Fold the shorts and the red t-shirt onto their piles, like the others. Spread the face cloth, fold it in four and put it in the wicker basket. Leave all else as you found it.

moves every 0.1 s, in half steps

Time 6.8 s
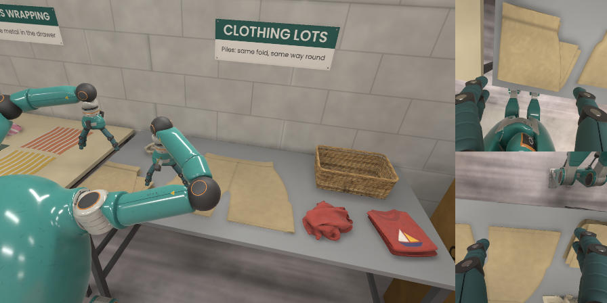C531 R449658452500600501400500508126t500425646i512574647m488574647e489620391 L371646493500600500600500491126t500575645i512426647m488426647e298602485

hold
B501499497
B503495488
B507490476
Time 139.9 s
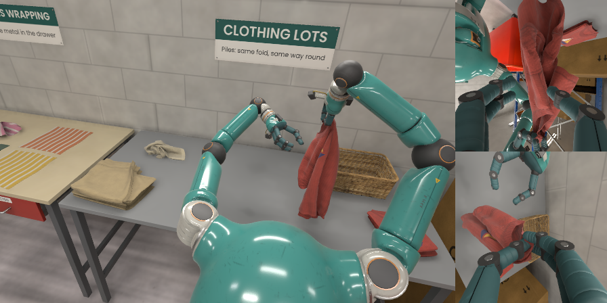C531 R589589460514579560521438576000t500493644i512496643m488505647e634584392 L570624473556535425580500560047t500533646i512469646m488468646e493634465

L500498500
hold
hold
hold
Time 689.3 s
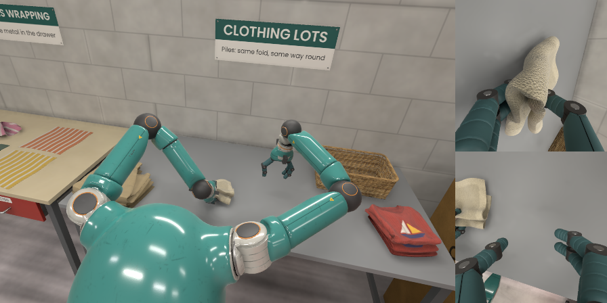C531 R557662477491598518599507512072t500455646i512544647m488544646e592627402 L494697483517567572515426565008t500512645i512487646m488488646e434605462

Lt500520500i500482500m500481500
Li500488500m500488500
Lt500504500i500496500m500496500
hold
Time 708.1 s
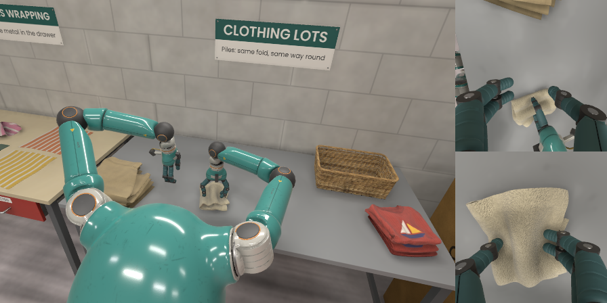C531 R495698485499600500600501506061t500447646i512526646m488525646e555643440 L452667478506597525523474594053t500535646i512465647m488466646e375598455

Ri500496501m500496501
Ri500496500m500496500
Ri500494500m500495500
Ri500494500m500495500 L499500502
Rm500495500
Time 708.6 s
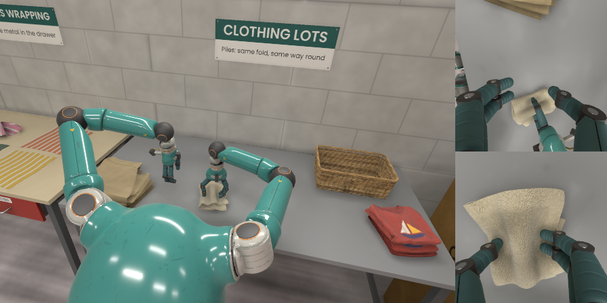C531 R495698485499600500600501506056t500447646i512521647m488520647e555643440 L452667478506597525523474594053t500535646i512465647m488466646e375598455

Ri500495500m500495500
Ri500494500m500495500 L500500500
Rm500495500
Ri500494500m500495500
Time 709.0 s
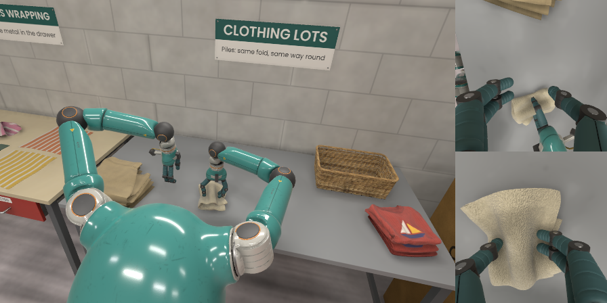C531 R495698485499600500600501506051t500447646i512516647m488515646e555643440 L452667478506597525523474594053t500535646i512465647m488466646e375598455

Ri500494500m500495500
Ri500494500m500495500
Ri500494500m500495500
Ri500494500m500496500
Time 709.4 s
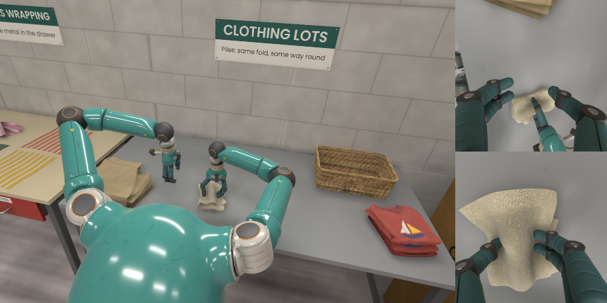C531 R495698485499600500600501506046t500447646i512511647m488510646e555643440 L452667478506597525523474594053t500535646i512465647m488466646e375598455

Ri500494500m500496500
Ri500494500m500496501
Ri500494500m500496501
Ri500494499m500496500
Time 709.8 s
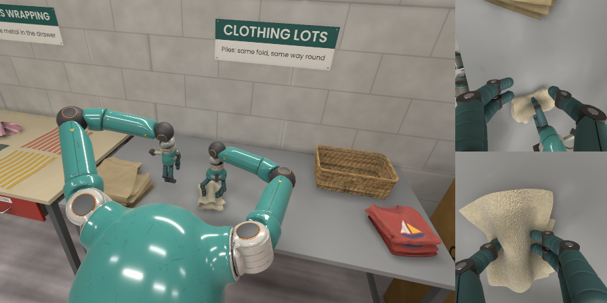C531 R495698485499600500600501506042t500447646i512506647m488506647e555643440 L452667478506597525523474594053t500535646i512465647m488466646e375598455

Ri500494499m500495500
Rt500505500i500498499m500499500
Rt500516500i500492496m500493497
Rt500527498i500485492m500487493
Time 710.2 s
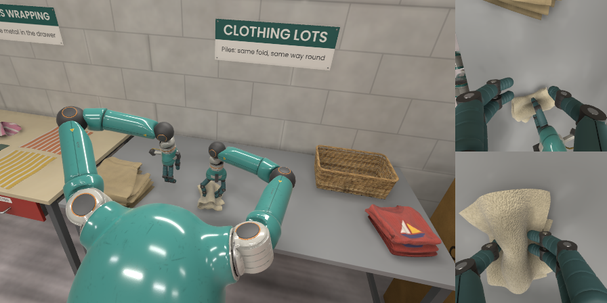C531 R495698485499600500600501506032t500452646i512501646m488501645e555643440 L452667478506597525523474594053t500535646i512465647m488466646e375598455

Rt500533495i500480489m500482490
Rt500529494i500481490m500483491
Rt500526494m500483492
R502508501t500526494
hold
hold
Rm500485491
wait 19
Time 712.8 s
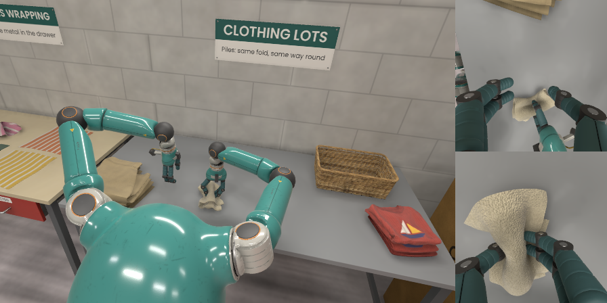C531 R495699485499600500600501506018t500461645i512496644m488496644e555643440 L452667478506597525523474594053t500535646i512465647m488466646e375598455

R502492501
R502474501499500497500
R502452501
R502436501501502498500t500526493
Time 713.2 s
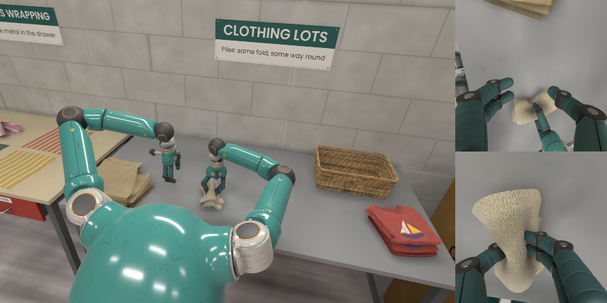C531 R495693485500600500600500506017t500462645i512496644m488496644e554640440 L452667478506597525523474594053t500535646i512465647m488466646e375598455

R508434502501504498500
R511440501499506497500
R522446501498508499500
R533450500500510500500
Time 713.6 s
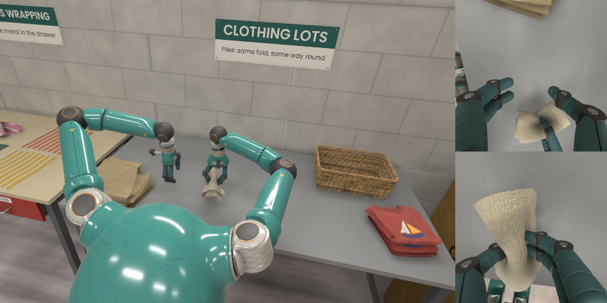C531 R498680485501600500600499502017t500462645i512496644m488496644e555633439 L452667478506597525523474594053t500535646i512465647m488466646e375598455

R547452499500512500500
R556454497500512500500
R564456499500512500500e538472474
R569458498500512500500e538460469
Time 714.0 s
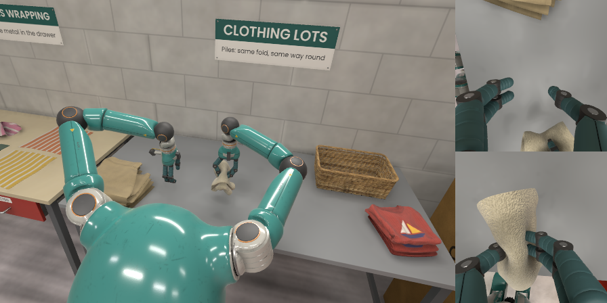C531 R510669485501600500600499493017t500462645i512496644m488496644e562627434 L452667478506597525523474594053t500535646i512465647m488466646e374599455

R572464497498512499500e537466466 Le503492499
R572466497500514500500
R572478496498514499500
R568476496501512498500
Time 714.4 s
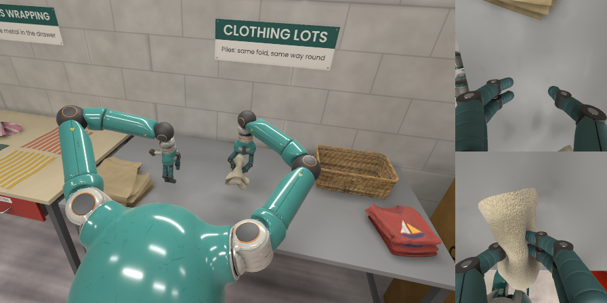C531 R526662484501600499599499484017t500462645i512496644m488496644e570622427 L452667478506597525523474594053t500535646i512465647m488466646e375598455

R563482496501514498500
R563484496501514498500
R564486494501514498500
R564486494500516500500
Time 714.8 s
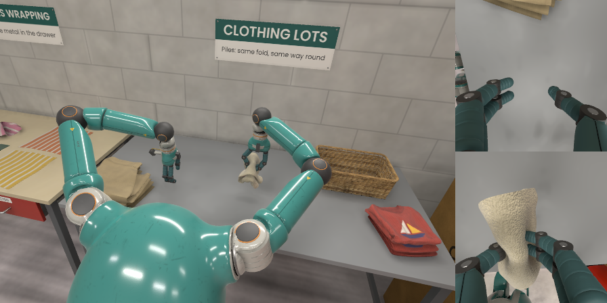C531 R540658483502600500597498475016t500462645i512496644m488496644e576621422 L452667478506597525523474594053t500535646i512465647m488466646e375598455

R563486496502516501500
R563486496503516499500
R564488494501514498500
R565488492501514498500
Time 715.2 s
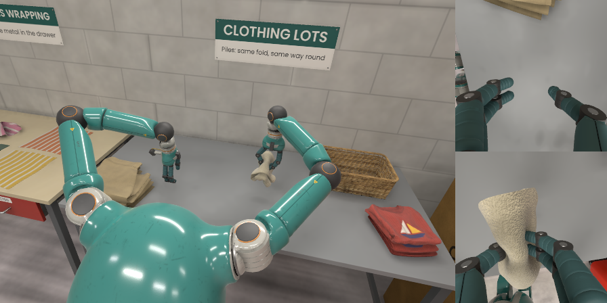C531 R554656482502600501593499464016t500463645i512496644m488496644e581620416 L452667478506597525523474594053t500535646i512465647m488466646e375598455

R567488493501516498500
R569488494501516498500
R569490494501516498500
R569492494503516499500
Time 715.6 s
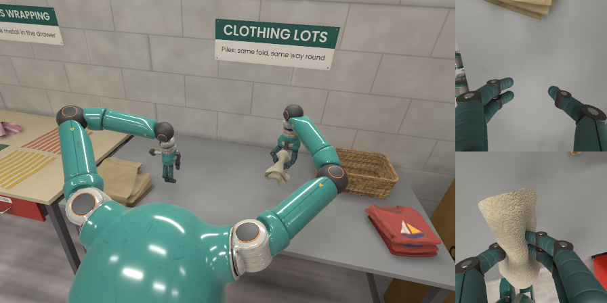C531 R569653480502600501589498454016t500463645i512496644m488496645e585620411 L452667478506597525523474594053t500535646i512465647m488466646e375598455

R569494494503514499500
R569494494501514498500
R571494493501516498500
R571494493501516498500
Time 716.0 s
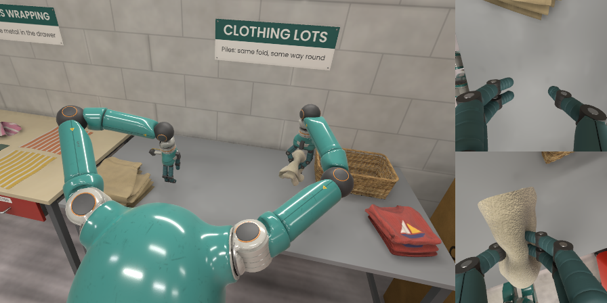C531 R585652479503600502583499445016t500463645i512496644m488496645e587620408 L452667478506597525523474594053t500535646i512465647m488466646e375598455

R571494493501514498500
R571496493503514499500
R564498494503514499500
R555498494501512498500
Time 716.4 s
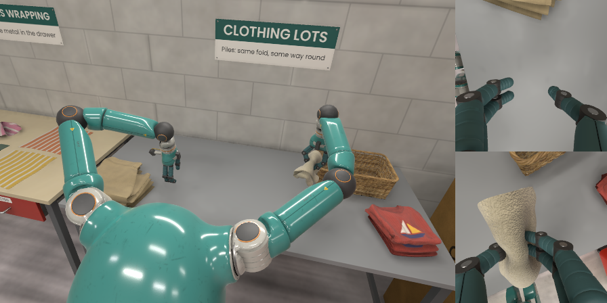C531 R600651477504600503577499437016t500463645i512496644m488496645e588619406 L452667478506597525523474594053t500535646i512465647m488466646e375598455

R541498497501508498500
R528500497501506498500
R514500498
hold
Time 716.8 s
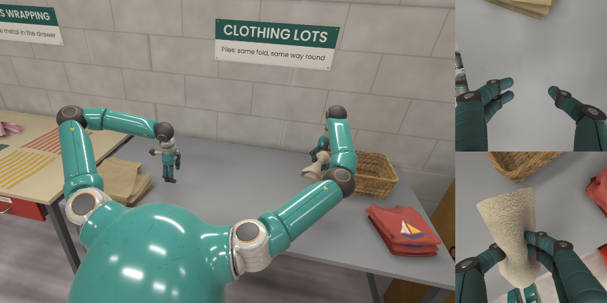C531 R606651476504600503575499434016t500463645i512496644m488496645e588619407 L452667478506597525523474594053t500535646i512465647m488466646e375598455

R500498500500502500500
hold
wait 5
B500499501
B500496502
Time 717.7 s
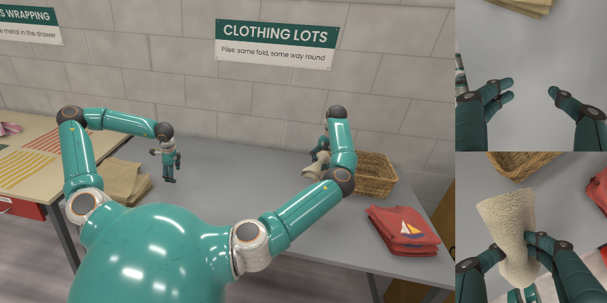C531 R606651477504600503575499434016t500463645i512496644m488496645e588619407 L452667478506597525523474594053t500535646i512465647m488466646e375598454

B499493503
B499491505
B499489506
B499486507
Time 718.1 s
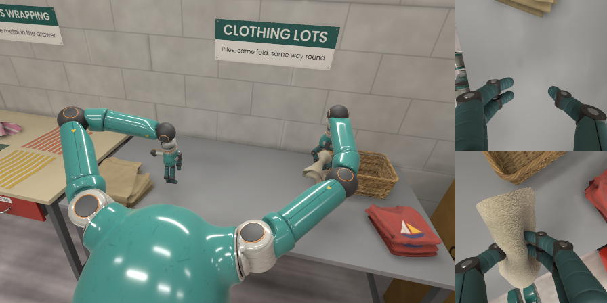C531 R608651477504600503576499435016t500463645i512496644m488496645e590619408 L453667477506597525522474594053t500535646i512465647m488466646e377598452

B499483509
B499481510
B498479511
B498476512
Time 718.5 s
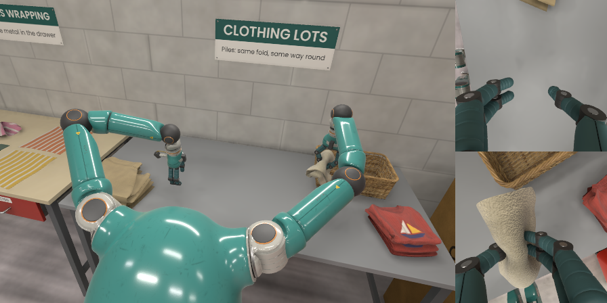C531 R613651479504600503578499437016t500463645i512496644m488496645e597619409 L458667474505597525519474595053t500535646i512465647m488466646e382598447

R500500500 B498474514
B498472515
B498471515
B498469516
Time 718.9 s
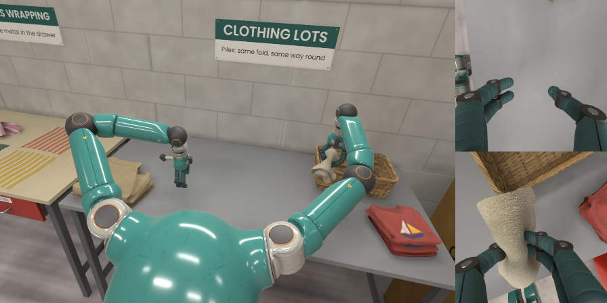C531 R619651482504600503580499440016t500463645i512496644m488496645e606619412 L464667470504597526515474595053t500535646i512465647m488466646e390598440

B497467517
B497466518
B497465519
B498464519
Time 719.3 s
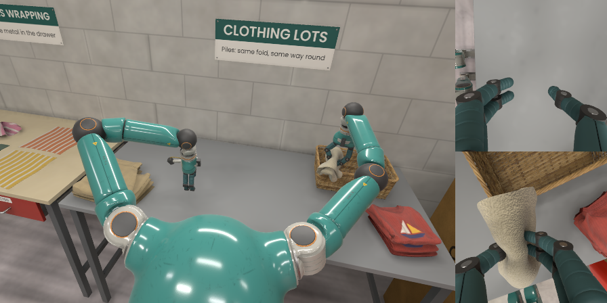C531 R626651486504600504583499444016t500463645i512496644m488496645e617619415 L472667466503597526509474596053t500535646i512465647m488466646e400598431

B498462520
B497461520
B497461520
B497461520
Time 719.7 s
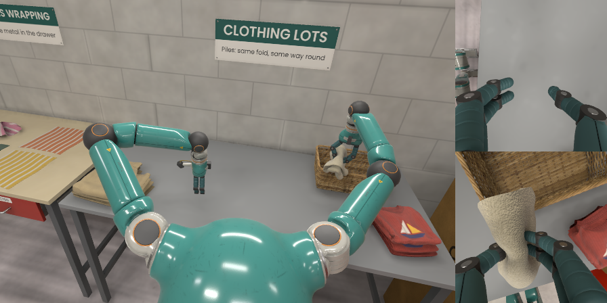C531 R634651492504600504586499449016t500463645i512496644m488496645e629619420 L482667461501597526504474596053t500535646i512465647m488466646e411598423

B497461521
R499500502500498500500 B498461521
B498461521
B497461520
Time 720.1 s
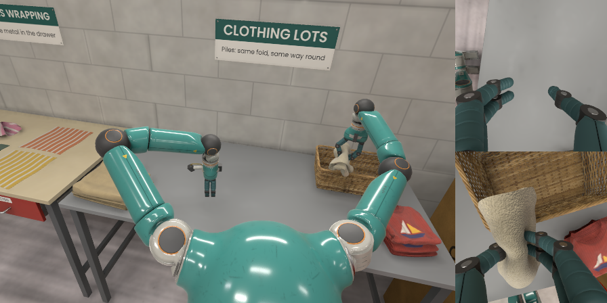C531 R641651498503600504590499455016t500463645i512496644m488496645e642619426 L492667458500597526497474597053t500535646i512465647m488466646e424598415

B497461520
R501500498 B497462520
B497463520
B498464519
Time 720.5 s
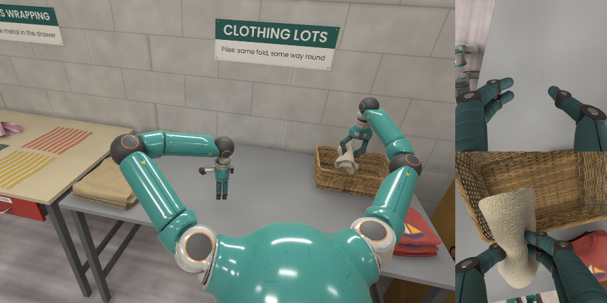C531 R649651504503600504592499461016t500463645i512496644m488496645e653619432 L502667455498597526491474596053t500535646i512465647m488466646e437598407

B498465518
B497466517
B497468517
B498470516
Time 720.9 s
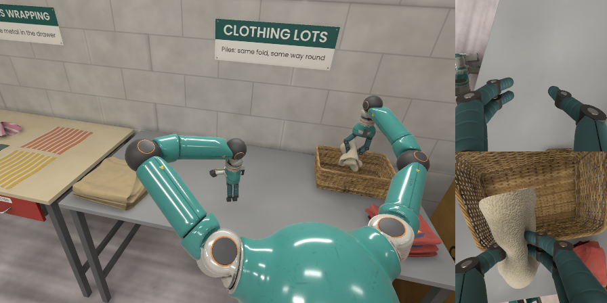C531 R655651509503600505594499466016t500463645i512496644m488496645e663619438 L511667452496597526486474596053t500535646i512465647m488466646e448598402

B498472515
B498473514
B498475513
B498477512
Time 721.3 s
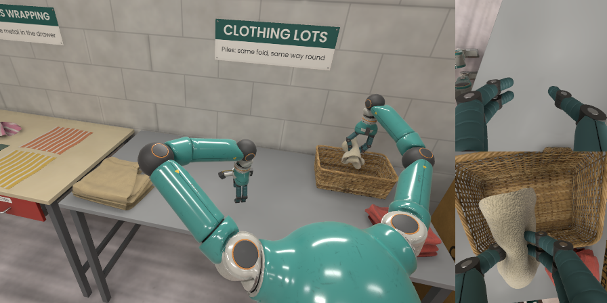C531 R660651514503600505595499470016t500463645i512496644m488496645e671619443 L518667451495597526482474595053t500535646i512465647m488466646e458598398

B499480511
B499482510
B499485508
B499487506
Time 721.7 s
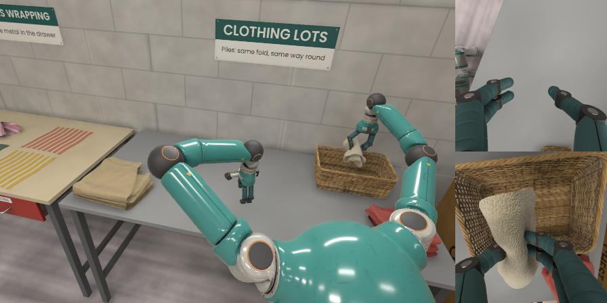C531 R662651518503600505596499473016t500463645i512496644m488496644e676619447 L523667450495597525479474594053t500535646i512465647m488466646e464598395

B499489505
B499492504
B499495503
hold
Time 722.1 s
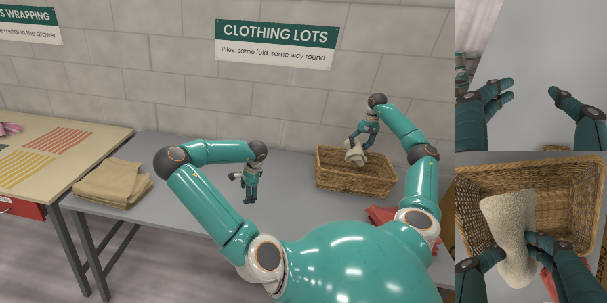C531 R664651519503600505597499474016t500463645i512496644m488496644e678619449 L525667450494597525478474594053t500535646i512465647m488466646e467598394

hold
hold
hold
hold
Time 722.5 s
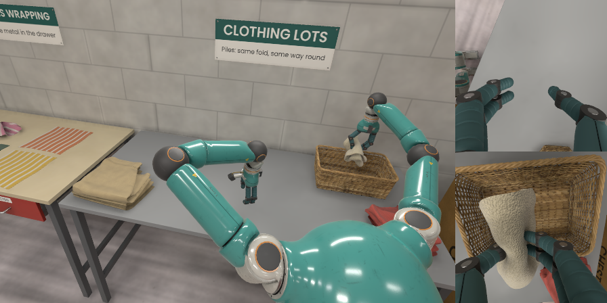C531 R664651519503600505597499474016t500463645i512496644m488496644e678619449 L525667450494597525478474594053t500535646i512465647m488466646e467598394

hold
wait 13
R500502500
R499508506
R499518513499498502500
